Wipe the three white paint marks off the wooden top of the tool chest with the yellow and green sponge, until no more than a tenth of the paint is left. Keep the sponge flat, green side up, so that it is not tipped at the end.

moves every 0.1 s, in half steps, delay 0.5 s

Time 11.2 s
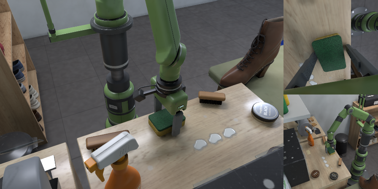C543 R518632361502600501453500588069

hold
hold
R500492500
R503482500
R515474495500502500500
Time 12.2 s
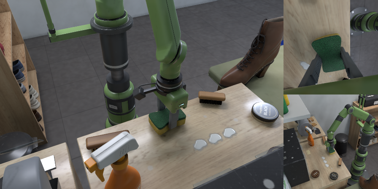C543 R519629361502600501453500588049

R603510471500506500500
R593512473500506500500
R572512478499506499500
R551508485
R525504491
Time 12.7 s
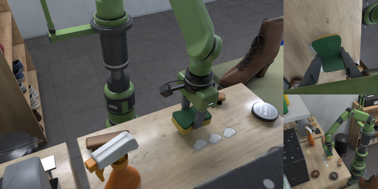C543 R540625355502600501457500590049

hold
hold
R500500500
hold
R500504500
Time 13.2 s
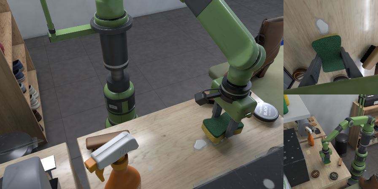C543 R556628350502600501460500592049

R501510499
R500518500
R500524500
R500526500
R500524500
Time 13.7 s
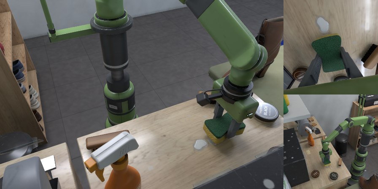C543 R556628350502600501460500592049

R497514497
R491508497
R481506493
R470506488
R462506485
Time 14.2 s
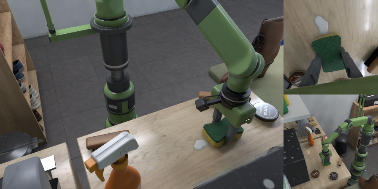C543 R556633350502600500460500592049

R457504484
R456504482
R456506482
R456504482
R457504484
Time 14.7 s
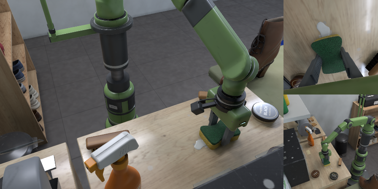C543 R551634347503600500460501592049

R463500486
R473490491
R477482492
R480478492
R473482488
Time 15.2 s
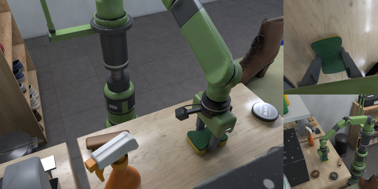C543 R541634343503600500460501592049

R464490485
R462502485
R469512486
R479520490
R491524497
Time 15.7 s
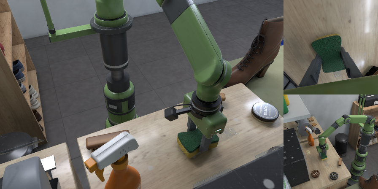C543 R535630341502600500460500592049

R501520501
R509510503
R520506508
R534506516
R546506522
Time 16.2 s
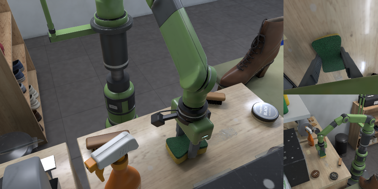C543 R528633338502600501460500592049

R551506525
R554504525
R556504526
R556504526
R556504526
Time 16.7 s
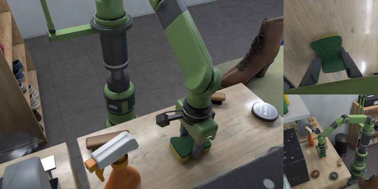C543 R534634340502600500460501592049

R554504525
R550504523
R540506519
R530504515
hold
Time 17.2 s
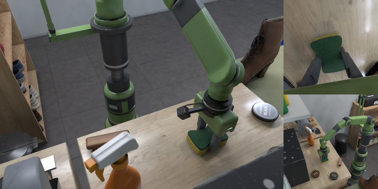C543 R547634346502600500460501592049

R503504503
R487504496
R472504489
R456504482
R447504480
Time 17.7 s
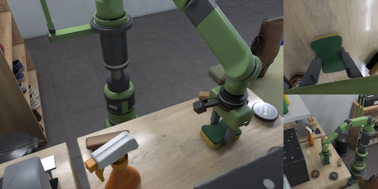C543 R555634349502600500460501592049

R446504478
R444504477
R444504477
R443504478
R447504480
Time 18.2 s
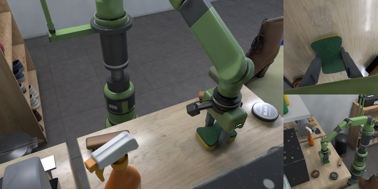C543 R548634346502600500460501592049

R452504481
R457504484
R469504489
R481504493
hold
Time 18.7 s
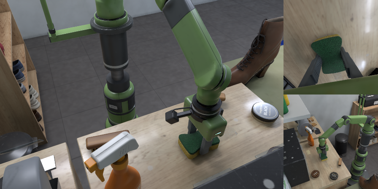C543 R535634341503600500460501592049

hold
hold
hold
hold
hold
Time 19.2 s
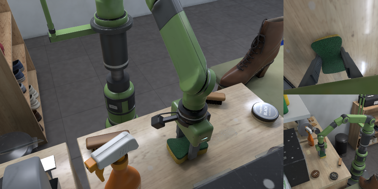C543 R529634338502600500460501592049

hold
R497496500
R496484504
R488470524501498501500
R478460546500496500500
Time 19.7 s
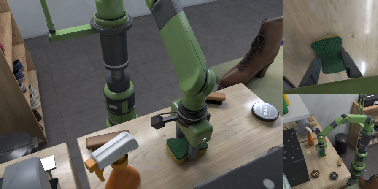C543 R529634338502600500460501592049

R466472576500492500500
R456488594500490500500
R459512588501490501500
R469528567501492501500
R482532538
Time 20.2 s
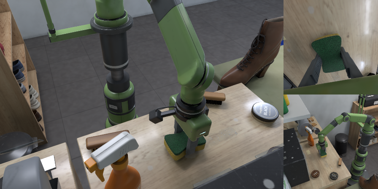C543 R526629343502600501459500591049

R493524516
R499514504
hold
R500502500
hold
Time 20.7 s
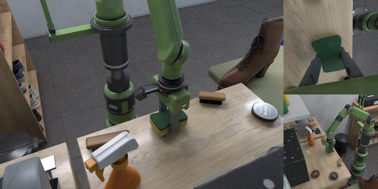C543 R518631361502600501453500588049

hold
R500500500500500500529
hold
hold
hold
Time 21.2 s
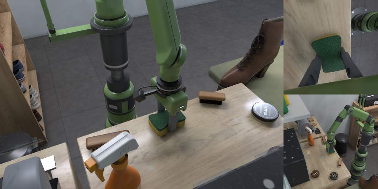C543 R518633361502600501453500588049

hold
hold
R500494500500500500507
R500480500
R500460500500500500513
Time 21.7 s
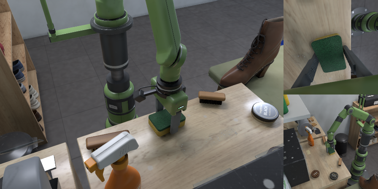C543 R518633361502600501453500588078

R500440500
R497424503500500500512
R493412513
R488410524
R486416534
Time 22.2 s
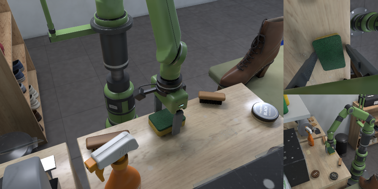C543 R518629361502600501453500588092

R485430536
R486450531
R490470521
hold
R499498501
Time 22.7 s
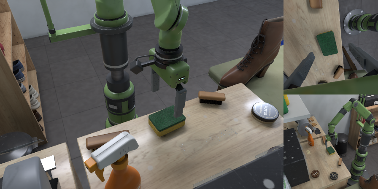C543 R516608365502600501453500588104

hold
hold
hold
hold
hold
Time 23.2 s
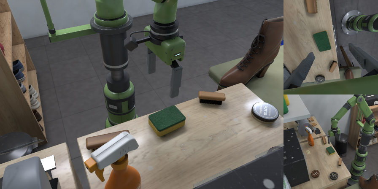C543 R514600370502600501453500588104

hold
hold
hold
hold
hold
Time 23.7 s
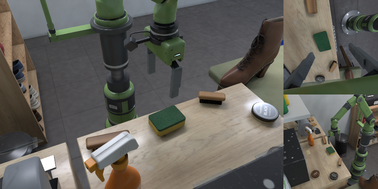C543 R514600370502600501453500588104

hold
hold
hold
hold
hold
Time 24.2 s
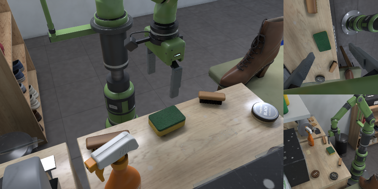C543 R514600370502600501453500588104

hold
hold
hold
hold
hold
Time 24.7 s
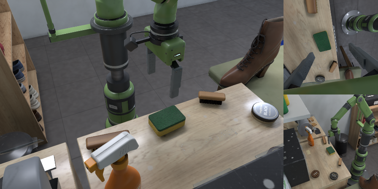C543 R514600370502600501453500588104

done
